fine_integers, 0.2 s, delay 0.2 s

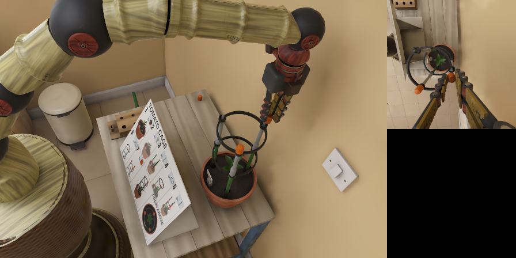R 638 -422 1171, 1 0 -100, 92 -40 1, 19. Base. Camera 104 -633 1838, 42 39 -82, 72 -70 4
63832,-42153,117143,26284,17159,137,1880,0,0,0

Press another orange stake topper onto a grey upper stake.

64155,-41663,116355,26286,17159,152,35,5,18,1
